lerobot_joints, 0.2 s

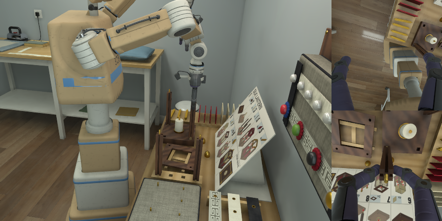R joints 114 10 -120 90 -65 23 97, 417 -145 198, 0 0 -100, 29 96 0, 15, tips 0 -17 145, 0 15 146. L joints 141 5 -135 77 -66 57 -117, 434 188 380, 0 0 -100, 0 -100 0, 126, tips 0 75 146, 0 -74 147. Torso joints 597. Base. Camera 127 -1153 668, 15 89 -43, 99 -15 3
{"right_j1.pos": 114.4, "right_j2.pos": 9.5, "right_j3.pos": -119.7, "right_j4.pos": 90.2, "right_j5.pos": -64.7, "right_j6.pos": 23.3, "right_j7.pos": 96.7, "right_grip.pos": 12, "right_thumb_x.pos": 0.0, "right_thumb_y.pos": -16.9, "right_thumb_z.pos": 145.3, "right_index_x.pos": 0.0, "right_index_y.pos": 15.2, "right_index_z.pos": 145.6, "left_j1.pos": 141.3, "left_j2.pos": 5.2, "left_j3.pos": -134.9, "left_j4.pos": 77.3, "left_j5.pos": -66.4, "left_j6.pos": 57.1, "left_j7.pos": -116.6, "left_grip.pos": 100, "left_thumb_x.pos": 0.0, "left_thumb_y.pos": 74.6, "left_thumb_z.pos": 146.0, "left_index_x.pos": 0.0, "left_index_y.pos": -74.0, "left_index_z.pos": 146.6, "t1.pos": 596.9, "forward.pos": 0.0, "left.pos": 0.0, "turn_left.pos": 0.0}

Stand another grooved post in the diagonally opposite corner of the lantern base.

{"right_j1.pos": 113.7, "right_j2.pos": 9.5, "right_j3.pos": -119.8, "right_j4.pos": 90.2, "right_j5.pos": -64.3, "right_j6.pos": 22.5, "right_j7.pos": 96.8, "right_grip.pos": 1, "right_thumb_x.pos": 0.0, "right_thumb_y.pos": -2.4, "right_thumb_z.pos": 139.2, "right_index_x.pos": 0.0, "right_index_y.pos": -7.2, "right_index_z.pos": 135.2, "left_j1.pos": 141.3, "left_j2.pos": 5.2, "left_j3.pos": -134.9, "left_j4.pos": 77.3, "left_j5.pos": -66.4, "left_j6.pos": 57.1, "left_j7.pos": -116.6, "left_grip.pos": 100, "left_thumb_x.pos": 0.0, "left_thumb_y.pos": 74.6, "left_thumb_z.pos": 146.0, "left_index_x.pos": 0.0, "left_index_y.pos": -74.0, "left_index_z.pos": 146.6, "t1.pos": 596.9, "forward.pos": 0.1, "left.pos": 0.1, "turn_left.pos": 0.0}
